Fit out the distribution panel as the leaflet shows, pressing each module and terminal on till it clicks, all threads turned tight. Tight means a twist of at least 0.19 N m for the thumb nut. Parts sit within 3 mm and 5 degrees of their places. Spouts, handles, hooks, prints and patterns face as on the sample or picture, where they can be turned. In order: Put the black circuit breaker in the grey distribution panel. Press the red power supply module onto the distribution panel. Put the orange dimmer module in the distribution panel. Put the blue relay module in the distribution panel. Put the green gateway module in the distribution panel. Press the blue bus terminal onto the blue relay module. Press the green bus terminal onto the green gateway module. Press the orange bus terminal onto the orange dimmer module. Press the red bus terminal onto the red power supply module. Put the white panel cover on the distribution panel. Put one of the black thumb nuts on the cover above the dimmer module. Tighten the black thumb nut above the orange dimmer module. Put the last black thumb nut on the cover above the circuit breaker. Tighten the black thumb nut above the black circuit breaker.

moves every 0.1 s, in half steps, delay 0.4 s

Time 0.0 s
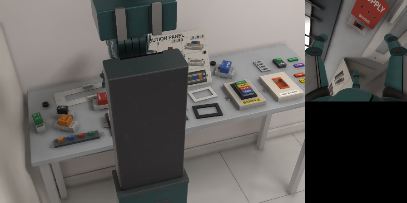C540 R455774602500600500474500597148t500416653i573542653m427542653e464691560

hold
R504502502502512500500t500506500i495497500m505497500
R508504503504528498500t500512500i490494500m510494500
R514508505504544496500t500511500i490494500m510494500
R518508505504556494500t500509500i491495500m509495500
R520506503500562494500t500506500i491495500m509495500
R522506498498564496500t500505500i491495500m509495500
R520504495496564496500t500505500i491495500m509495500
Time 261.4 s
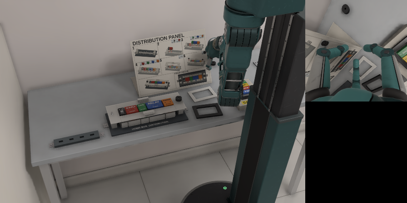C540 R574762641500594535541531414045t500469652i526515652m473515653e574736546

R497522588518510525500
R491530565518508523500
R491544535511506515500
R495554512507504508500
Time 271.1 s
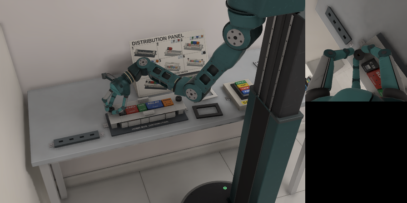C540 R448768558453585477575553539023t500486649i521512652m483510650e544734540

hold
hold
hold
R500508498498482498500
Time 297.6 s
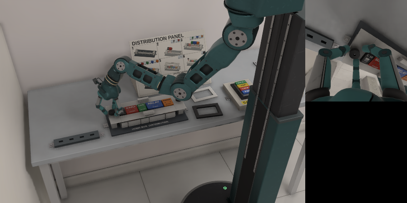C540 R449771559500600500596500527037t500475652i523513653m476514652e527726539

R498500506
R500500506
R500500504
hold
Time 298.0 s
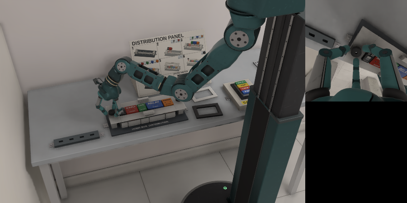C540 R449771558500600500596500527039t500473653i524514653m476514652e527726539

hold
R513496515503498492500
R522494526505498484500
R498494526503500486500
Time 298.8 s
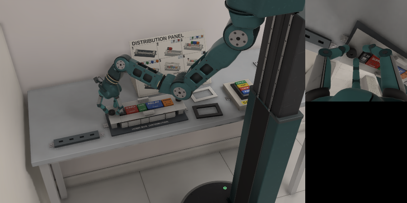C540 R451771562506600502596494528040t500470653i524514653m476514652e524723541

R488502441m511494497
R521500452m510494497
R548496476m502499499
R562498503
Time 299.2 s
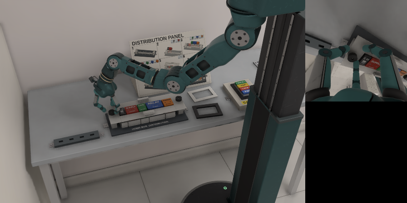C540 R446771560509600502596491528045t500473652i524514653m467519654e518719540

R564500525i491495497m498501501
R533496542i491495497
R496498550i497499500
R466502551t500508498
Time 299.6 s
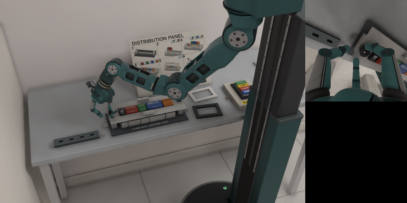C540 R447770554506600503596493528043t500473652i532518655m478513652e524725537

R449504548t500510498i502501501
R451506510t500508498
R458502475t500501500
R474504446502500504500t500498500m510494498
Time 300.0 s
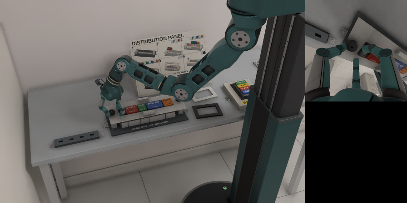C540 R452770559507600502595493529042t500466654i523513652m476514652e524723541

R489504437m513493497
R518502450m511494497
R544496477m502499499
R561496506i494496498m499501500
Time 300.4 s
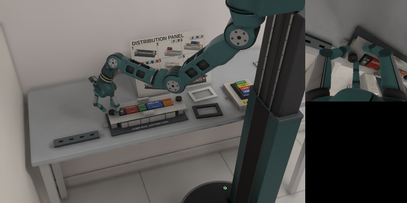C540 R446771561509600501596491528045t500474652i524514653m467519655e518719541

R564498525i490494497
R533494542i491495497
R496498550t500501500i498499500m499501501
R466504551t500508499
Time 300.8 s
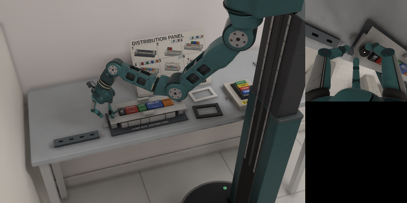C540 R447771554506600503596493529043t500472652i532519655m478513652e525725537

R449504546t500511498i502501501
R451506510t500508498
R458502473t500501499
R474504444t500498500m510494497
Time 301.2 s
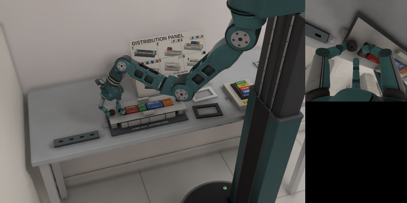C540 R452770559507600502595493529042t500465654i523513652m476514652e524723541

R489504437m513492497
R519502452m511494497
R545496479m502499500
R560496504i494497498m499501500
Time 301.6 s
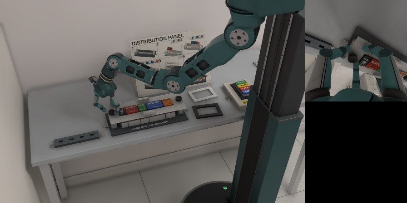C540 R446771561508600502596491528045t500474652i524514653m467519655e518719540

R564498525i491495497
R533494542i491495497
R496498550i498499500
R466504551t500508498
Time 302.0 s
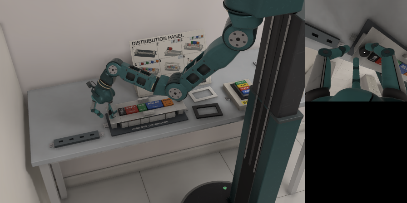C540 R447771554506600503596493528043t500472652i532518654m478512652e525725537

R447504548t500510498i502501501
R451506510t500509498
R458502475t500501500m502499500
R474504446m510494498
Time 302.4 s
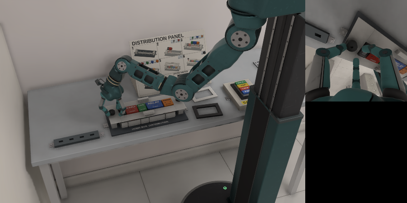C540 R452770559507600502595493529042t500465654i522513652m477513652e524723541

R487504435t500497501m513493498
R516500451m511494497
R545496479t500499500m502499500
R561496506i494496498m499501500
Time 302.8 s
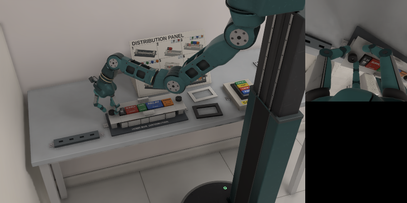C540 R446771561508600502596491528044t500474652i524514652m467519654e518719541

R564498525i491495498
R533494542i491495497
R497498546i498499500
R474506528498502506500t500508498
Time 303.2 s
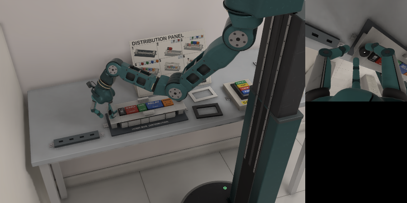C540 R447771554506600503596493528043t500472653i532518654m478513652e525725537

R465508511497504514500t500511498i502501501
R479506494497502512500t500508498
R493498490t500502499
R501496490t500498500
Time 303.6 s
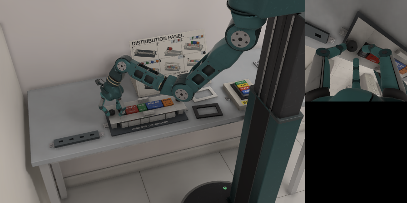C540 R452770558506600502595493529042t500465654i523513652m477514652e525725540

R499498492500500500500
R500500502500500498500
R511498519501500492500
R522494530503500486500
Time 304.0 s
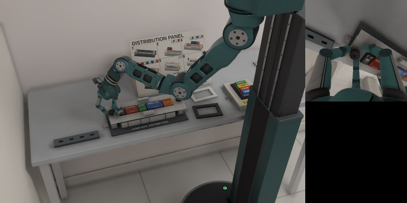C540 R449771559500600500596500528037t500475652i524514653m476514652e526725539

R500494526503500488500
R469500514
R451504490
R453504467
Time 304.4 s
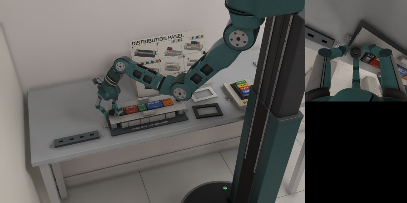C540 R450771560503600501596496528039t500472652i524514653m476514652e525725540

R468504448
R490502443m510494498
R527502456m507496498
R550494476m502499500
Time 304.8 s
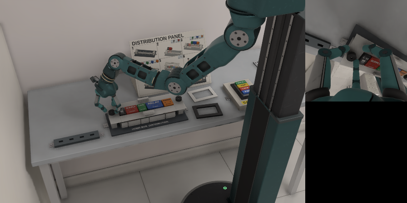C540 R447771562509600502596491528044t500472652i524514653m469518654e518719541

R564496501i494496498m499500500
R564498521i489494497
R531496540i489494496
R496500548i497498499
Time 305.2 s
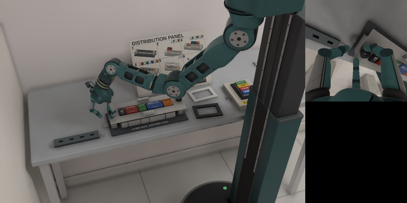C540 R445771553506600503596493528043t500472652i531518655m477513652e522723537

R466504549t500505499i501500500
R447504548t500506499i502501501
R445506520t500506499i502501501
R456506479t500502500
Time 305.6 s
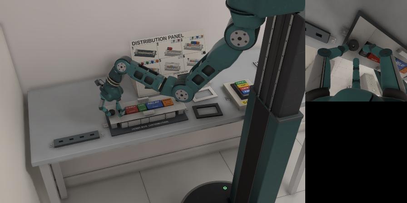C540 R454770556507600501595493529040t500467653i522513651m476514652e526725539

R474504448t500499500m510494498
R491502432m514492497
R520502448m511494498
R546498476m502499500
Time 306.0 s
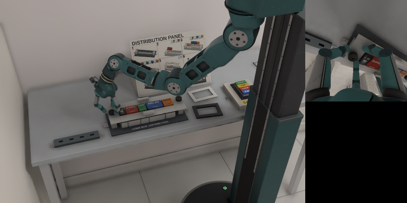C540 R446771562509600501596491528045t500474652i524514652m466520654e518719542

R562498503i492495498m498501501
R566500521i489493497
R535496538i489494497
R498498548i497498499
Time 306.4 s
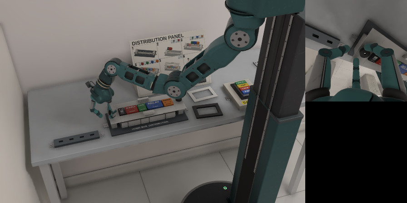C540 R445771553506600503596493528043t500472652i532519654m479512652e522723537

R464504549t500506499i501500501
R445504546t500507498i502501501
R445506520t500506499
R458504481t500501499
